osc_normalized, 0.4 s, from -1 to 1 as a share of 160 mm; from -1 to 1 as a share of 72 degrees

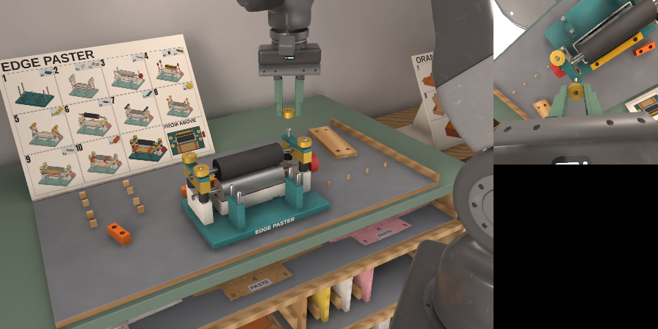R 454 -255 1000, 0 0 -100, 89 45 0, 24. Base. Camera 122 483 1319, 44 -76 -48, -87 -49 -4

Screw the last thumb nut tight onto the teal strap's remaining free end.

[0.003, -0.004, -0.121, 0.000, 0.000, 0.000, 1.00, 0.000, 0.000, 0.000]
